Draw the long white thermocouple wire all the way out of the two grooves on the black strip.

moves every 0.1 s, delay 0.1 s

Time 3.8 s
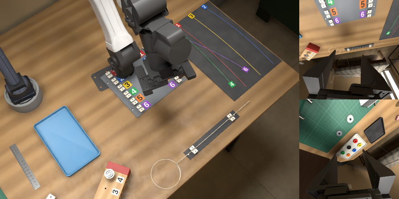C564 R388698249530591473595473514075 L515690355525593472594484531075

hold
L500501499499498501500
L501502496497494502496
L501504491493486504500
L502507485487476507496
L504511477481465511500
L505514471475455515495
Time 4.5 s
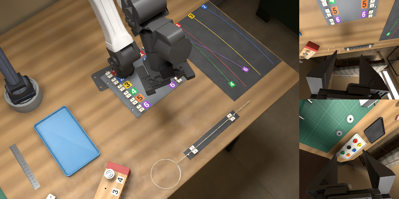C564 R388698249530591473595473514075 L515690354526592469590489543067

L505516465471448519500
L505516460467444521496
L506515457464442523500
L507514455462441525496
L508512454461441526500
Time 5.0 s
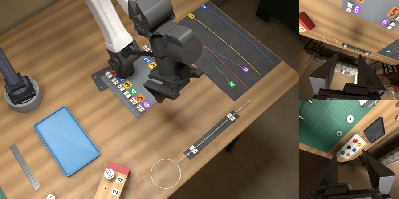C564 R388698249530591473595473514075 L516696347527588461559517579054

L509509452460441528495
L510508451459442529500
L510507451458444530500
L511508453460448529500
L512508455463454527500
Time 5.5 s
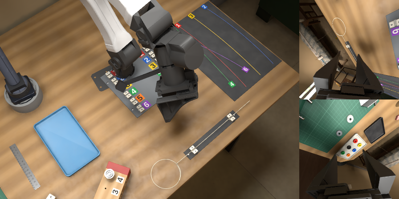C564 R388698249530591473595473514075 L517703335530580448498555584049

L513508457468463522500
L512508461474472516497
L510508466
L509507473
L508504481
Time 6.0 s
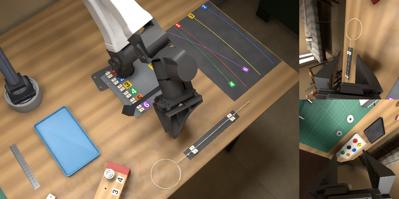C564 R388698249530591473595473514075 L519709325533572439459569560046

hold
hold
hold
L501504497499498500490
L503513497501498501500
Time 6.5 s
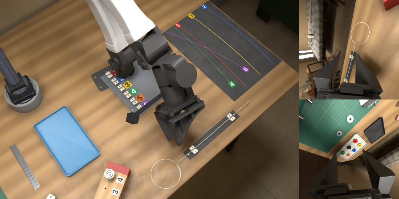C564 R388698249530591473595473514075 L521708321535569436456572553044

L506523495503497502485
L510533492504497503500
L513539489504496504500
L512535488
L510528489501497501500
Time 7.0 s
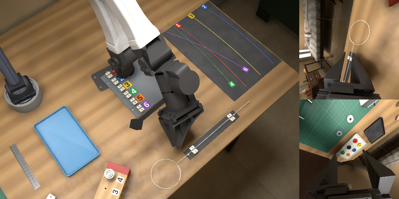C564 R388698249530591473595473514075 L523716319534573440452568556021

L508516491
hold
L504502495
hold
hold
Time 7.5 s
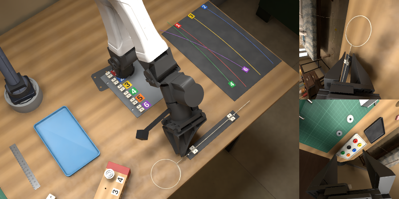C564 R388698249530591473595473514075 L525721317534573441451568555021

hold
hold
hold
L501505497500499500497
L504506495499500499500
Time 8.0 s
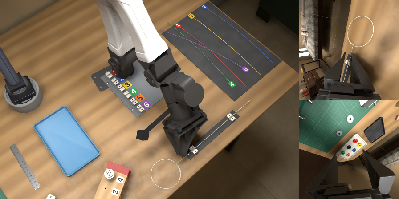C564 R388698249530591473595473514075 L526721316535572441452568555018

L505509494
L506510494
L506509493
L506507493
L506505493498500498497
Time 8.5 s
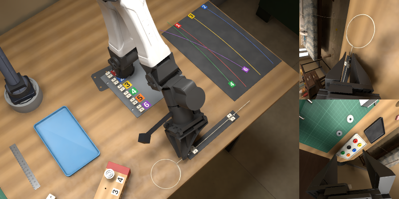C564 R388698249530591473595473514075 L527724315535573441452568555018

L505504493
L504503494498500498497
L503502496
L502503497499500499497
L500503499500500500500
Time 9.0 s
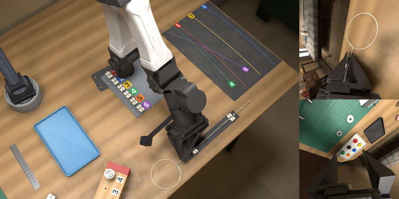C564 R388698249530591473595473514075 L528725314536572440452569554008

L500505500500500500497
L499505500
hold
hold
hold
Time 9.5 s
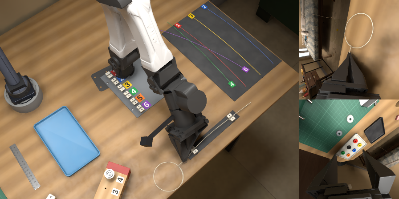C564 R388698249530591473595473514075 L528725314536572440453569554001

L498498498
L496492496500499500500
L491487491
L485482485498499502500
L481476475494498503500
L478473467490498505500
L473473464490497508500
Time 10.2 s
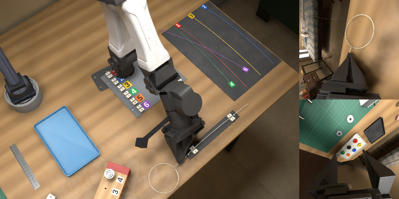C564 R388698249530591473595473514075 L523723311534571439453569554001

L468471465490497510500
L469463467492496509500
L472454470
L479444477499496501500
L485439484503496497500
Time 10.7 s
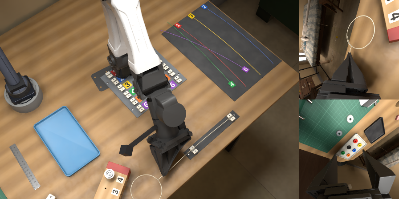C564 R388698249530591473595473514075 L512714300527568432448570550001

L491446493507496494500
L495458501509496494500
L497477508
L499494511
hold
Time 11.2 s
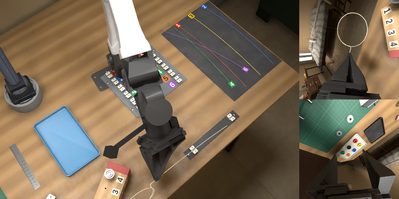C564 R388698249530591473595473514075 L509696294532567433452572549001

hold
hold
L500493500500499499500
hold
hold
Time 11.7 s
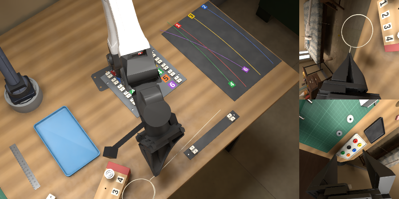C564 R388698249530591473595473514075 L509699297533572438451569553001

hold
hold
L499496504499500500500
L500501511499501501500
L502505525500502501500
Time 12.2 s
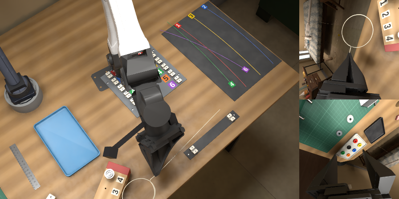C564 R388698249530591473595473514075 L509699297533572438451569553001

L505511540502502501500
L508517555504501501500
L510521564505501500500
L508525566506502501500
L505531563507503501500
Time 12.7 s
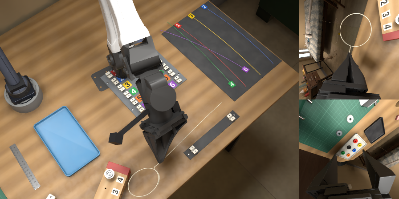C564 R388698249530591473595473514075 L513700310535571439449569551001

L502539551
L499547537505506501500
L495552523503506502500
L493550510500505502500
L495541500497504501500
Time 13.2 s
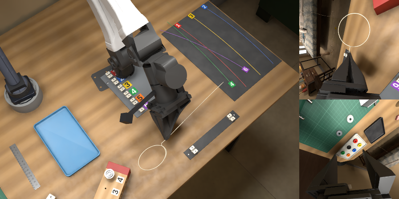C564 R388698249530591473595473514075 L515714326534576444447564556001

L498530494495503500500
L502518492493502499500
L503509491493501498500
hold
L503500494
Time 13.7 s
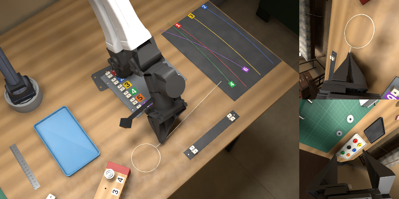C564 R388698249530591473595473514075 L514725326530577443447563557001

hold
hold
hold
hold
L498504501499500502513
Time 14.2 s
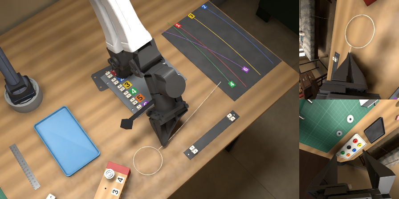C564 R388698249530591473595473514075 L515724325532574441449566555001

hold
hold
hold
L498503502500500501500
L497501503
L495499506500500501511
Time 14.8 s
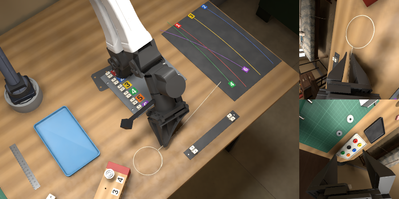C564 R388698249530591473595473514075 L514724325532574440449566555014

L492491510
L487482516500500501529
L483470521
L479459525502500503522
L478449525
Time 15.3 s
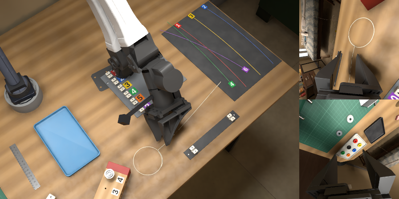C564 R388698249530591473595473514075 L513718327534570438451570552055

L479439523504500505509
L480443522
L481455522
L483473520
hold
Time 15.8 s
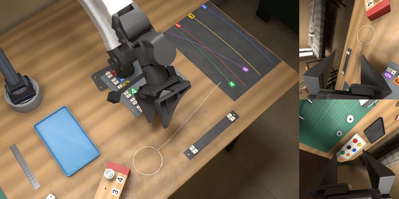C564 R388698249530591473595473514075 L509696331535568436452572550075

hold
hold
hold
hold
hold
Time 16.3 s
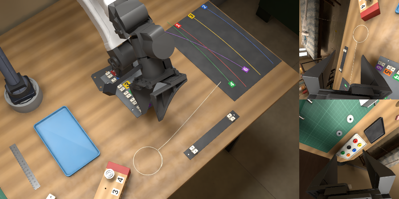C564 R388698249530591473595473514075 L506697334531574441448566555075

hold
hold
hold
hold
hold
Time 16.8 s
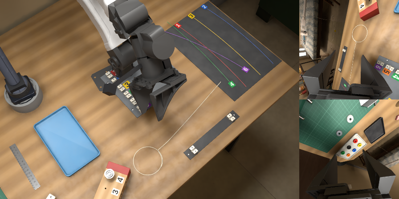C564 R388698249530591473595473514075 L506697335531575441448565555075

hold
hold
hold
hold
hold
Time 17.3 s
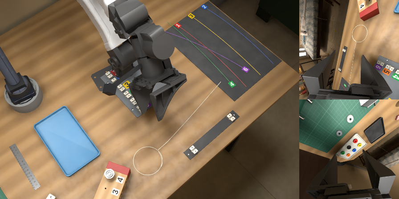C564 R388698249530591473595473514075 L506697335531575441448565555075

done
